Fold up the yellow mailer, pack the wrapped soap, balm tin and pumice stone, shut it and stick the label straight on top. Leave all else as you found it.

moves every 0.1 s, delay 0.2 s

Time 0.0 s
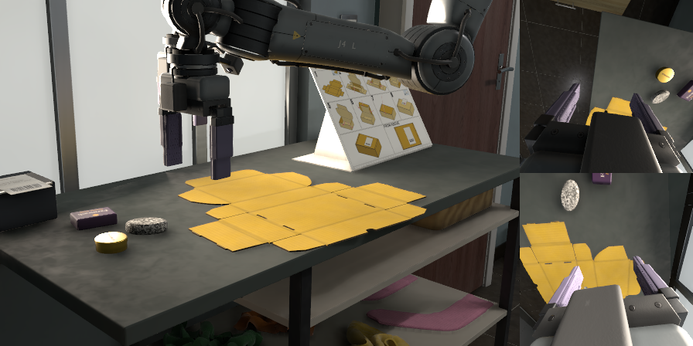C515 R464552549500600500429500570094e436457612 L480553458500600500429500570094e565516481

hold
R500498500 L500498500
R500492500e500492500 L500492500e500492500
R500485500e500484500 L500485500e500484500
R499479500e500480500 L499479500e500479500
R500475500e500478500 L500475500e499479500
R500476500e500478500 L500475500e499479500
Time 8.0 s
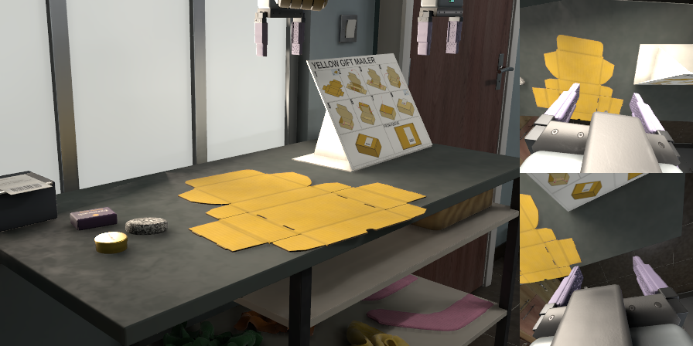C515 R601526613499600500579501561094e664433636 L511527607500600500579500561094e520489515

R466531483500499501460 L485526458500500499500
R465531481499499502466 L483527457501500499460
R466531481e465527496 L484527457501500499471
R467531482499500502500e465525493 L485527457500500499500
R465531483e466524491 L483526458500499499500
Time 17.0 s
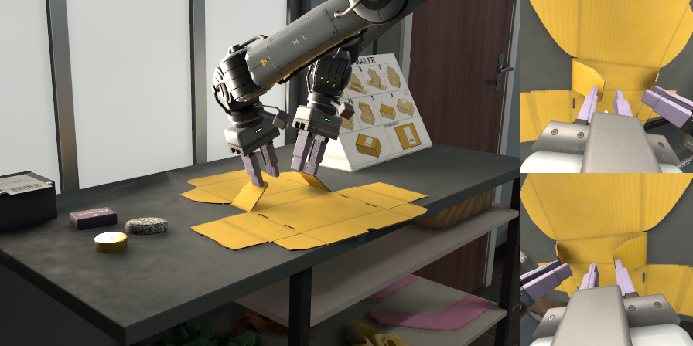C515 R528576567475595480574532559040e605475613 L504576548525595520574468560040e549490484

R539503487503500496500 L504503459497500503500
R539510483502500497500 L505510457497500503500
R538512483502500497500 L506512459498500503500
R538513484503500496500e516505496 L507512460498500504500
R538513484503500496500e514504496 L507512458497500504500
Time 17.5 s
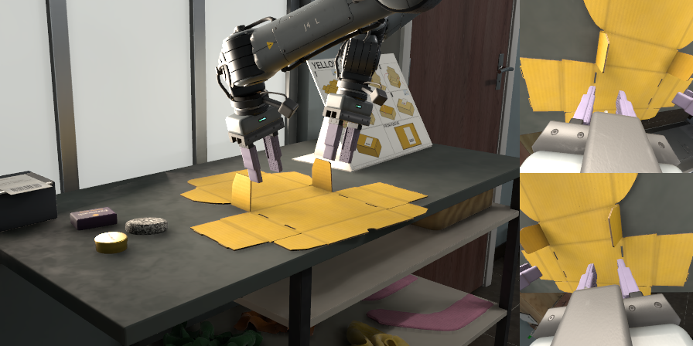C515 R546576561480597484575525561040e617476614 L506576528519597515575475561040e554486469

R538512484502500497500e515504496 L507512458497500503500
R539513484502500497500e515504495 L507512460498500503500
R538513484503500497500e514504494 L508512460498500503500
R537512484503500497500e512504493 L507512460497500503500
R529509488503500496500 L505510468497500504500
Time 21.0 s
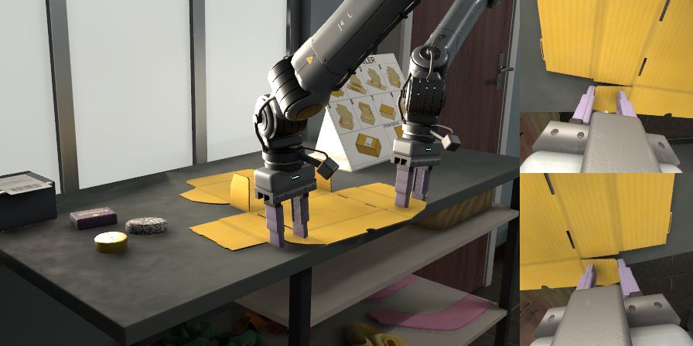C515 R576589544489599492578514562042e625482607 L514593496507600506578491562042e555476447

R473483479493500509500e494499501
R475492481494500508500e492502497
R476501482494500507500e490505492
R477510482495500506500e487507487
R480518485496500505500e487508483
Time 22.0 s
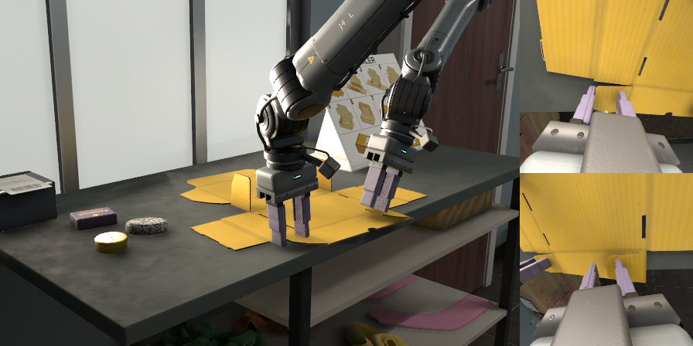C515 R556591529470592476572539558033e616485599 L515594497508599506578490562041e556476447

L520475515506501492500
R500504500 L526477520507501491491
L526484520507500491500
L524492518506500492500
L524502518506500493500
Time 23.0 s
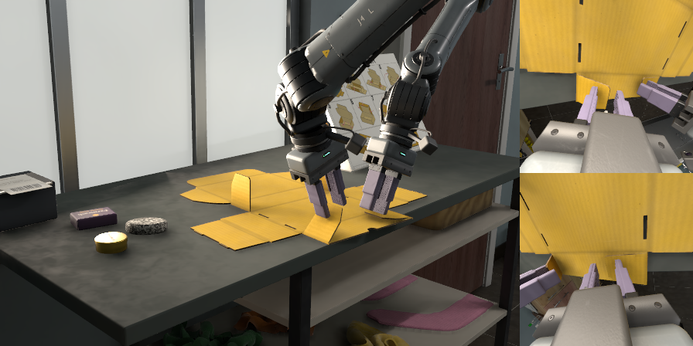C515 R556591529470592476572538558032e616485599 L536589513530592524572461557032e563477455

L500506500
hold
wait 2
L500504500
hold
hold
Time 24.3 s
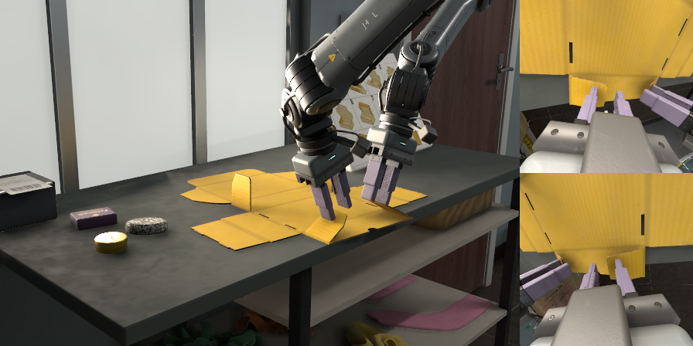C515 R557582529475595480574532559033e618484602 L536583514527594522575465556032e567474454

R532489487506500492500e510506490 L494482512498515507540
R535503484506500493500e509507485 L491492520498516508540
R530517490506500493500e504507483 L490503523498516508540
R523526498506500492500e499507483 L490512523498516507536
R514525504506500492500 L491518521498516507500
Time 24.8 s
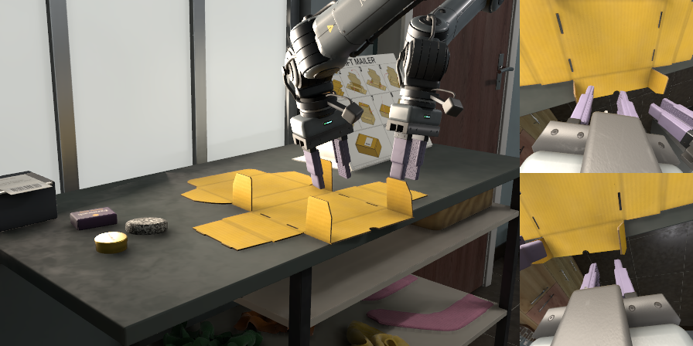C515 R574577524490599492578513562009e623486597 L533574522519598510592479532066e557475447

R507519506505500493500 L492521519498516507500
R503510503503500496500 L494524516498515507500
L495524515499515508500
L496520511499516508500
L496513507498515507500
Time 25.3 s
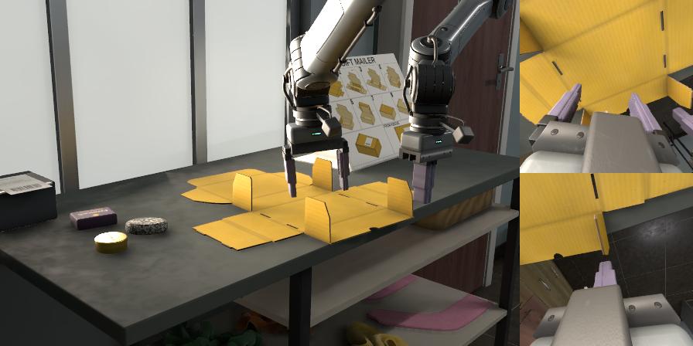C515 R578585526499600500578500562000e622489591 L529585531508600503599492506088e533485453

R500501500 L498506503498509504500
L500502501
hold
hold
R499501503 L501507502501499500500
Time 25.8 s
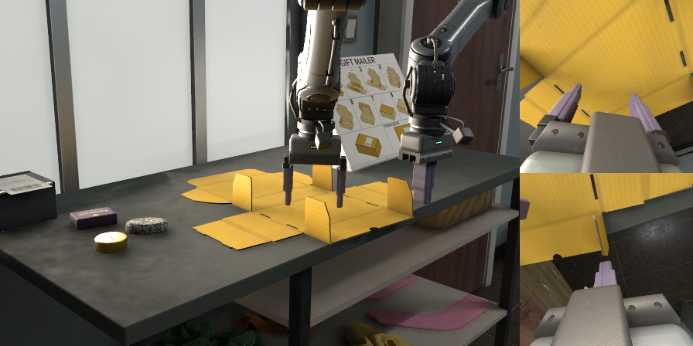C515 R578586526499600500578500562000e622489591 L528590534500600499599500488088e525487457

R499501506500500499500 L502513503
R499502507 L502512503
R499502506 L501509501
R497500506501499500500 L500508500
R496498506 L500507500
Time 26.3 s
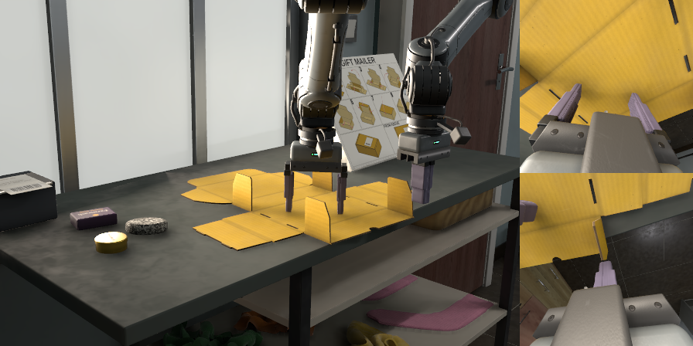C515 R577586528500600500578500562000e622489591 L528594535500600500599500489088e526488460

R495493507500500500500 L500508500
R493489510
R489485515 L500508498500500500500
R485483520e503498506 L501508498
R481486524
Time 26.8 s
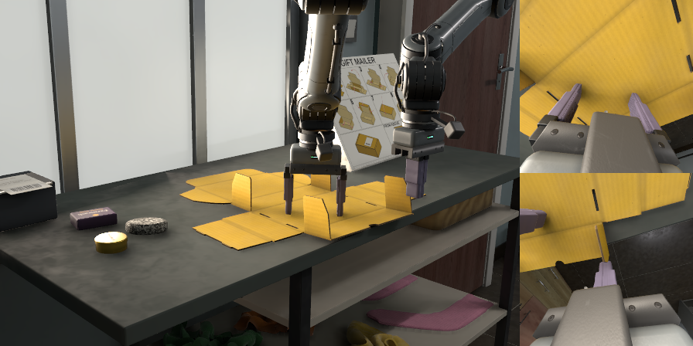C515 R574582533501600500578500563000e624488593 L528595536500600500600500491088e526488461

R478491527
R479498528
R481504525
R485508521e488497508
R488509521
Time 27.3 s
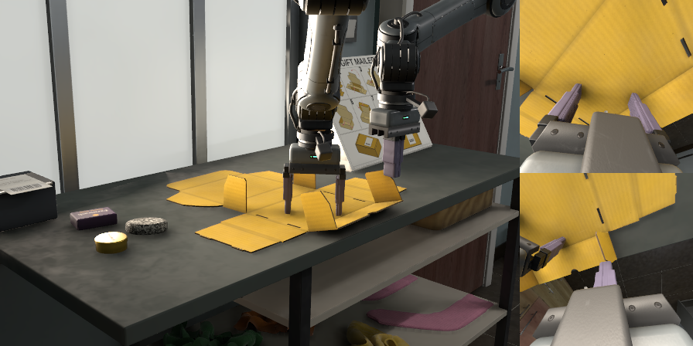C515 R564577543500600499578500563000e623487594 L528595536500600501600500491087e526488462

R487498525503501502500
R485486528504501503500
R480484531504500503500
R475487531504500504500e489494512
R473494531505500504500e485492514
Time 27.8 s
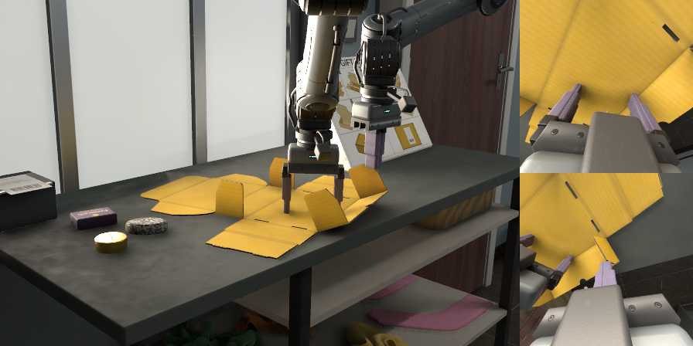C515 R557573555498600503578500563000e621486599 L527595537500600501600500492087e526488461

R473498531505500503500e484492512
R473499530504500503500e484492511
R473499531504500503500e484491512
R473500531504500503500
R473501531504500503500
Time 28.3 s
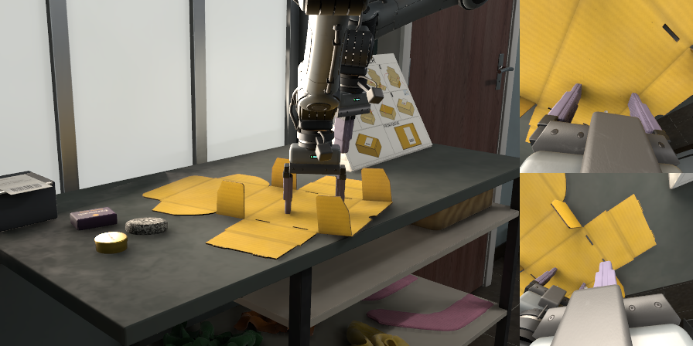C515 R540571574491599512578499563000e612481605 L528595536500600501600500491088e526488461

R475504530504500504500
R478510527504500504500
R488523517504500503500e484494503
R497532507504500503500
R503529501504500503500
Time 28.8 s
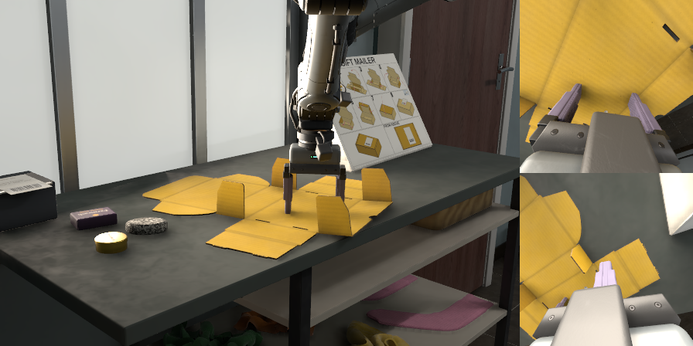C515 R527576589485597520578499563000e603477608 L528595536500600501600500491088e526488461

R504520498503499503500
R506509495502500502500
R508501492
R509494490
R509488491
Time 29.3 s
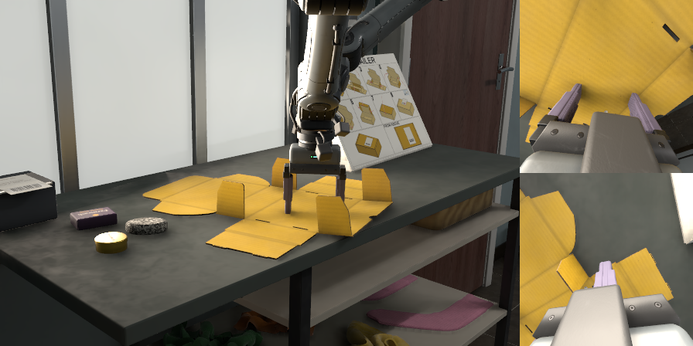C515 R528585588481595524578499563000e602478606 L528595536500600501600500491088e526488461

R510485488
R514484484
R517487479e512500505
R519491477
R520496476
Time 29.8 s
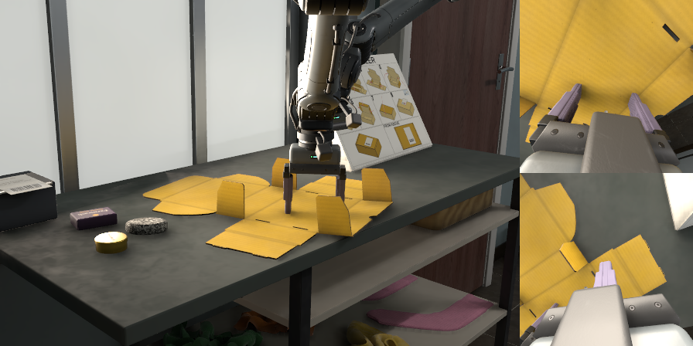C515 R534578582481595524578500562000e609479609 L528595536500600501600500491088e526488461

R520501477
R517506480
R514509484
R508509491
R503507497 L502507495500501500472
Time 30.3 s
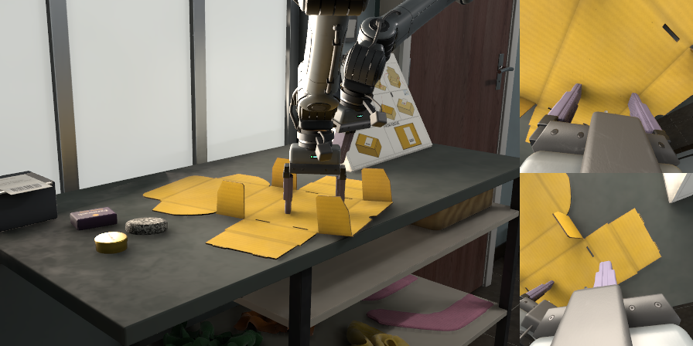C515 R544578570481595525578499563000e612480607 L528595536500600501600500491088e526488461

L501500495
R501501499 L501491494500502500500
L500477493501508502500
L499466491502514504500
L499462488502516504500
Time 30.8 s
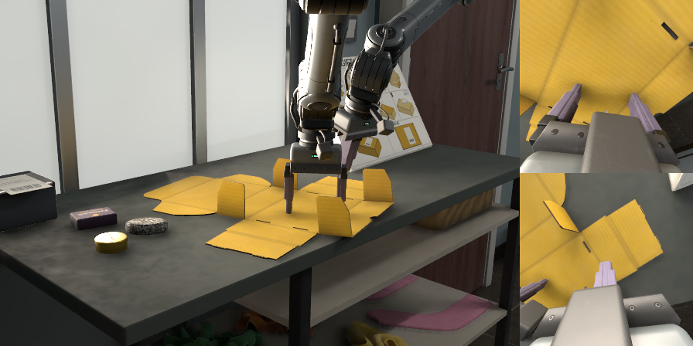C515 R546580568481595524578499563000e612481607 L528592534500600501599500488088e524486457

L499462487502517504500
L498466482502517504500
L496472475502517504500
L495482468502517504500
L493492464502517504500
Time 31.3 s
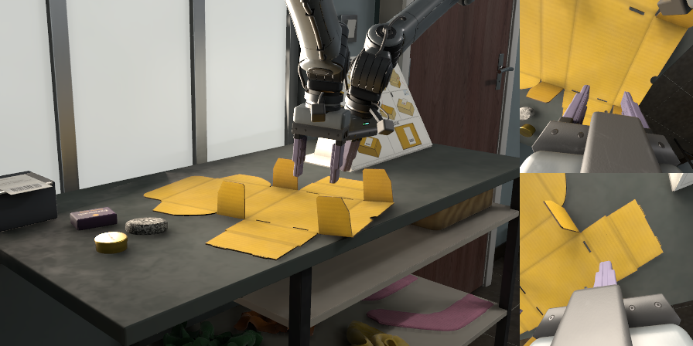C515 R546580568481595524578499563000e612481607 L528572526493600506590509458060e505476444

L491502464502517504500
L490510468502517504500
L491514480502516504500
L493515492503515504500
L497510498502510502500
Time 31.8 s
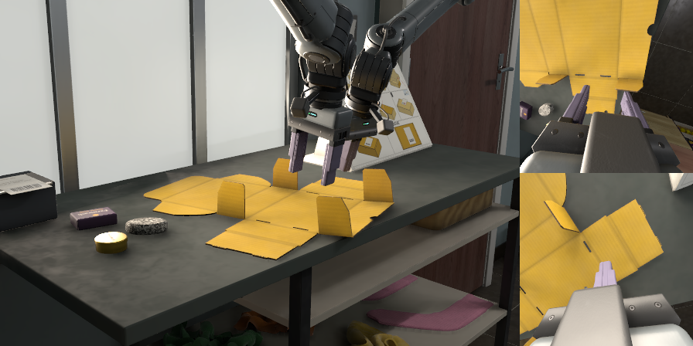C515 R546580568481595524578499563000e612481607 L523571508488598513571518432060e490465439

L499503499
hold
hold
R513496496498499499500 L499491511500497498500
R527492493497498498500e518496510 L497484523501494495500
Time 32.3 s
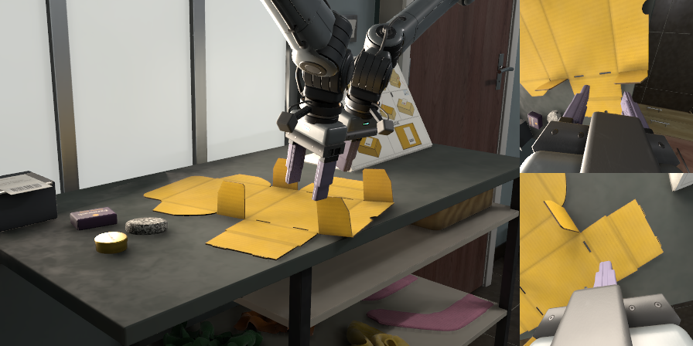C515 R546580568481595524578499563000e612481607 L522574507487598517562521424060e489465440

R532491492497499497500e520496510 L501491532502494493500
R530491490497499497500 L504502535502494493528
R530494487497499497500 L507508536501494493500
R530496485497499497500 L508509535501494493500
R527499481496498497500 L506510535502493494500
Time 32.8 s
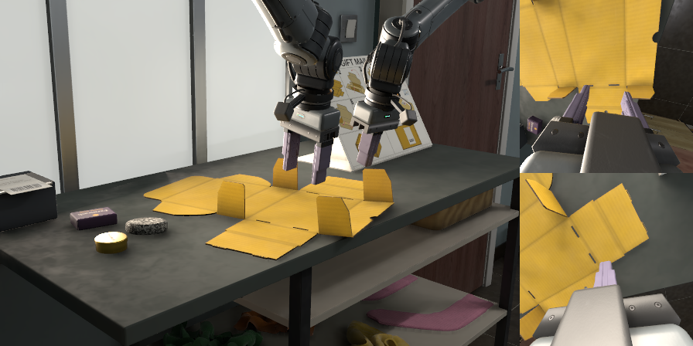C515 R560576564485597519576499565000e623479611 L522572522495598519571516431060e491470444

R526501478496498497500 L507512534502493494500
R524503477497499497500e506503495 L508517532501494493500
R522504476497499497500e503504493 L507521528501494493500
R521505475496499497500e503505492 L506527521502494494500
R521506473496499497500e503505490 L507530515502494494500
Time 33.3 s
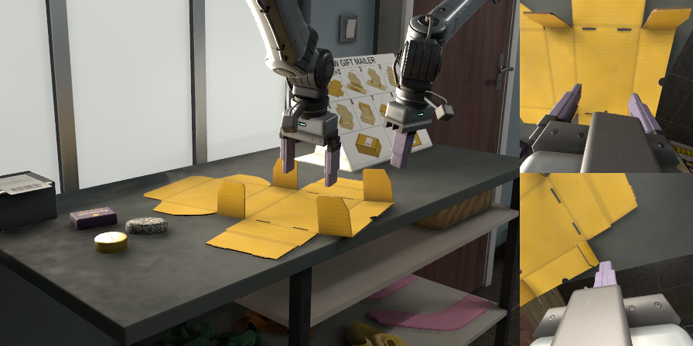C515 R575576553490599512575499566000e628481609 L526579540506598521580508441088e501481455

R516508472497498497500e500507486 L506525510502494493500
R509510471497498497500e497510482 L503517507502494494500
R497513473496499497500e493512478 L501512503501496497500
R487513477496499497500e490511476 L501509501
R485511484496499497500 L500507500
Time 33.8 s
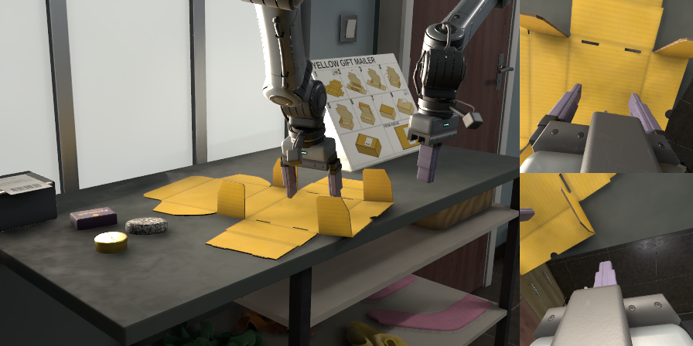C515 R583581537496600505573499569000e627485600 L529592547514596526587501451088e507486463

R489507490497499497500 L500506500500501500500
R495504496498499498500 L501507499500504500500
L503507498500508500500
L505507497499510500500
L506507497499511500500
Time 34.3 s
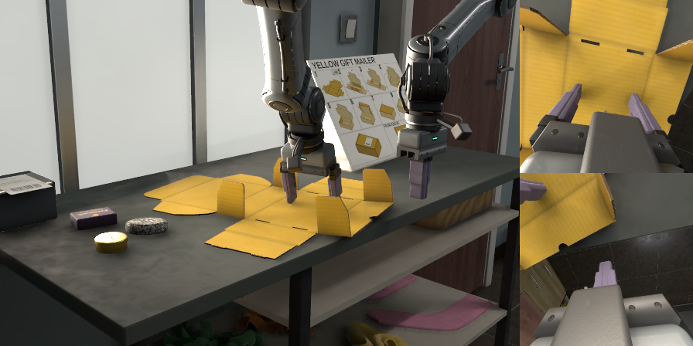C515 R577585531500600500572500570000e625488593 L529594548515595526586500449088e506486464

L506507496500511500500
L506507496500511500500
L505507496499511500500
L505507495499511500500
hold
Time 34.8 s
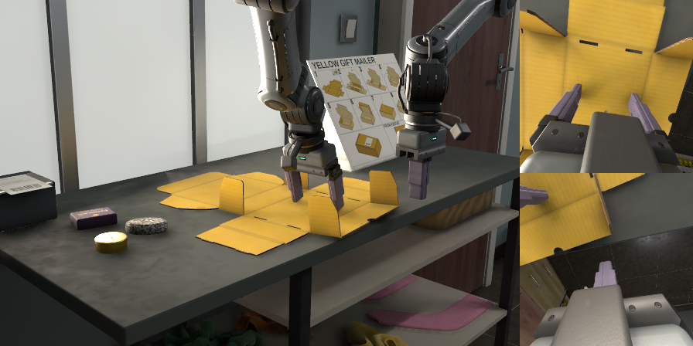C515 R577585531500600500572500570000e625488593 L531594548519595523576500435088e504486467

hold
hold
R497500507500498500500 L502508497
R494500514500496500500 L502509497
R493500519500496500500 L503510498
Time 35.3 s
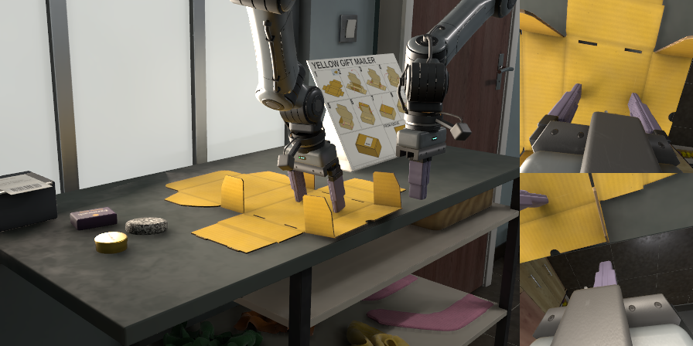C515 R577585531500600500571500570000e625488593 L532594548521595521572500430088e503486468

R494500517500496500500 L503511498
R495499512 L503511498500501500500
R495498508
R494494506e497500502
R492490508
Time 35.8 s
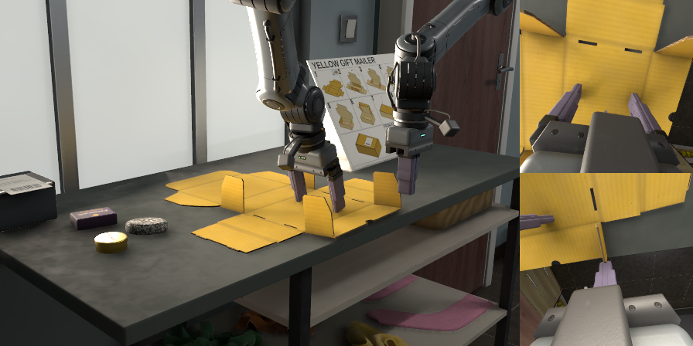C515 R573585539500600500567500574000e624487596 L532594548520596521572500430088e503486468

R488487512
R486487514
R483490516
R480492518
R480496519e489498503
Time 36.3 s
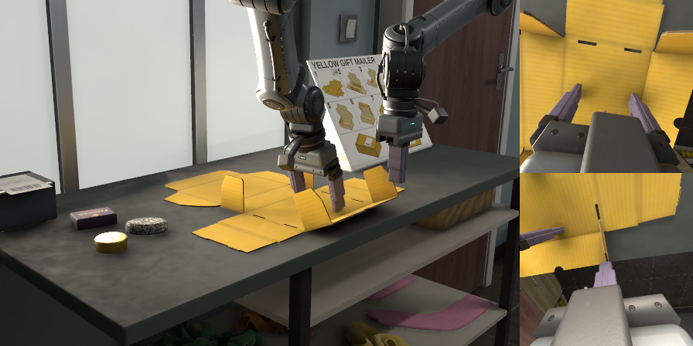C515 R567578545501600499567500575000e624487597 L532594548520596521572500431088e503487468

R481500517
R482503516
R485505514
R488506511
R492506508 L503511496500502500500
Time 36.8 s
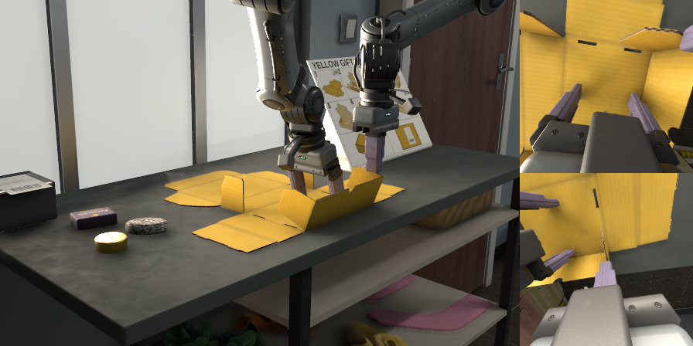C515 R557578553500600500567500574000e619486598 L532594548520596521572500431088e504487468

R496504505
hold
R500503501
hold
R499501503501500501500
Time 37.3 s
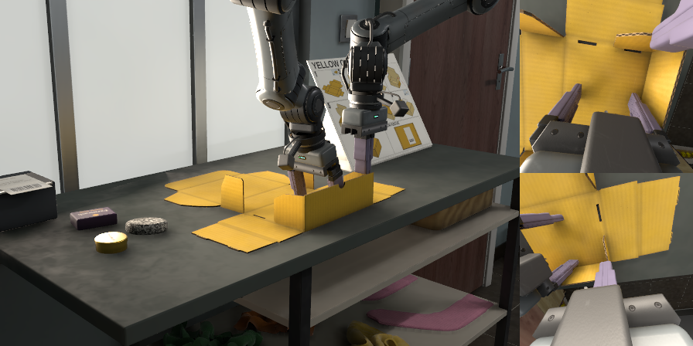C515 R554579555501600500567500574000e617486598 L532594548520596521572500431088e503487468

R493490511502500502500
R484479520504500504500e498495510
R477480525504500504500e492494512
R473487526504500504500e487494510
R470494527503500504500e484493509 L503511497500501500500
R469498526503500504500e482492509 L502511498
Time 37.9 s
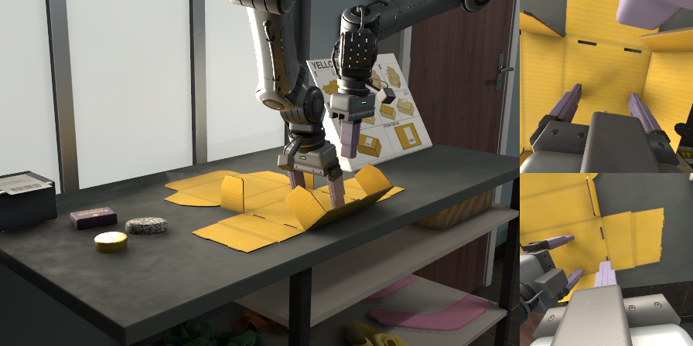C515 R544571566495600505567500574000e614484602 L532594548520596521572500431088e503487468

R469499526504500504500e480492508 L501512499500500500500
R470500527504500504500e480491507 L501512500
R469500527503500504500e480491506 L500512500500499500500
R469501528503500504500e480491505 L500512501
R469504527504500504500e479491503 L500512500500499500500
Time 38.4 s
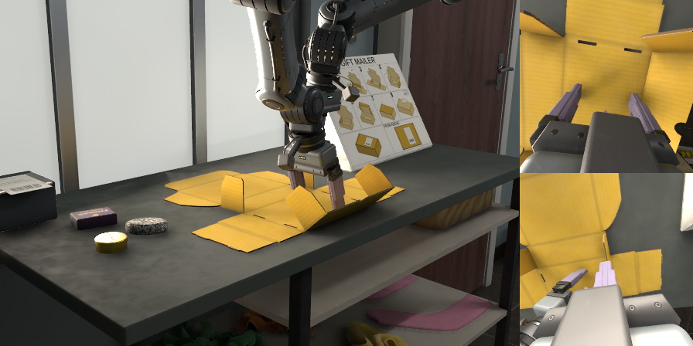C515 R526571580487599511567500574000e603479606 L532594548520596521572500431088e504487468

R473510525504500504500 L500512500
R485522516503500504500
R497532507503500504500
R503529502504500504500
R505520499504500504500
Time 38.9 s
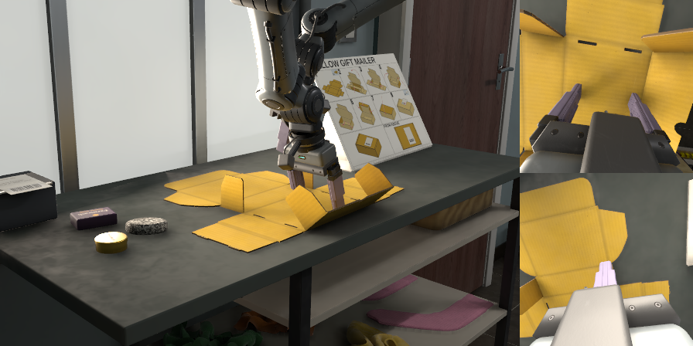C515 R515580591480596518567500574000e594476604 L532594549520596521573500431088e504487468

R508510497
R509501494
R509493494
R512489491e510499509
R515487488e512499510
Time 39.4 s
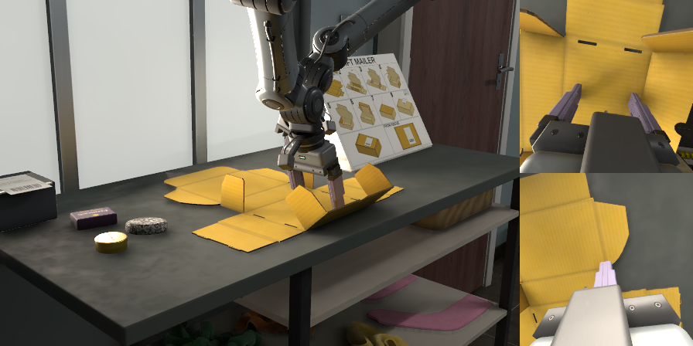C515 R517584589477595521567500574000e597478604 L532594549520596521573500431088e504487468

R518485485
R523488481
R527493478
R527498478
R527503479
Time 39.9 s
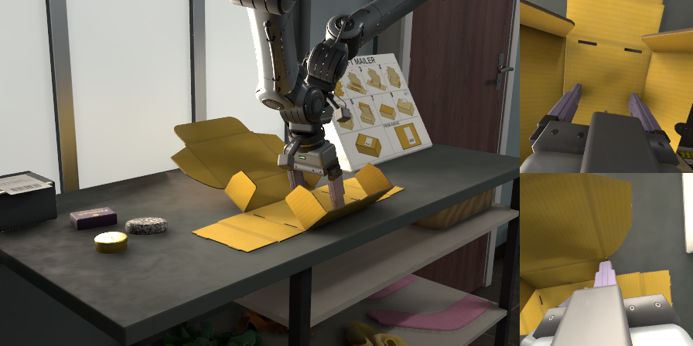C515 R525576582476595522567500574000e605478608 L532594549520596521572500431088e504487468

R524506481e508502500
R520509485
R513509491
R510510493
R506509497
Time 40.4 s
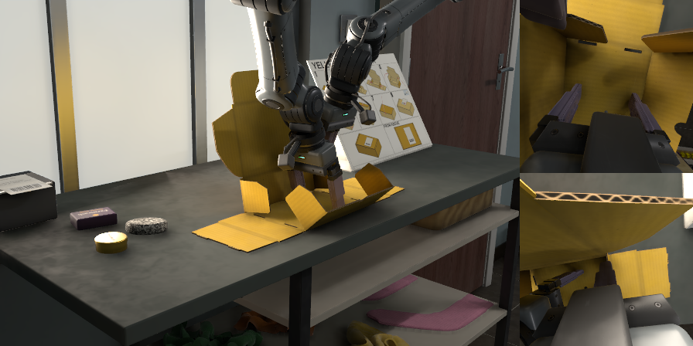C515 R535577573476595521567500574000e609479608 L532594549520596521572500431088e504487468

R503508500
hold
R501506502
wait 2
L499502499500498500472
L498492498500496501500
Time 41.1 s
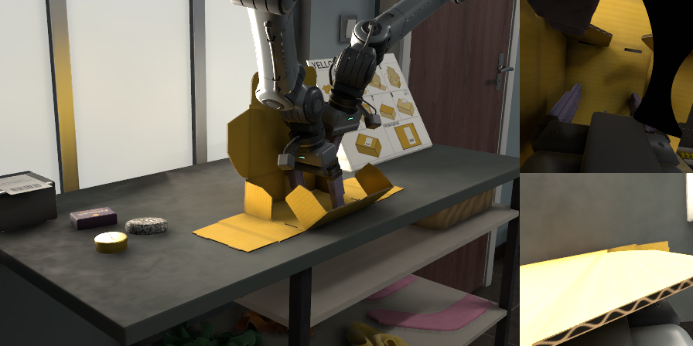C515 R536579572477595521567500574000e609479608 L532594549520596522573500431088e504487468

L497474487
L496460476499499502500
L494457468498499506500
L493458467498499510500
L492467460498499511500
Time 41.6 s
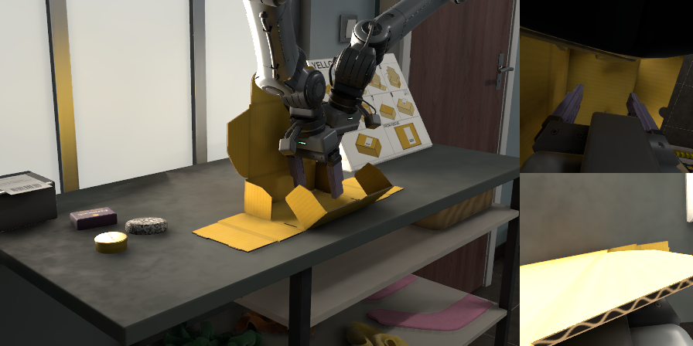C515 R536579572477595521567500574000e609480608 L530579540514597521575503434060e499480455

L491478453497500511500
L490491448497500511500
L488502451498499511500
L487512466498499511500
L488517483497499510500
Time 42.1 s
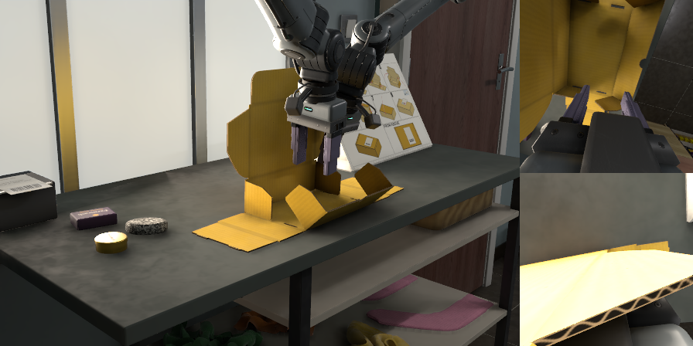C515 R536579572477595521567500574000e609479608 L525569518496599517575514435060e490466440

L493512495498499506500
hold
hold
hold
L495503505
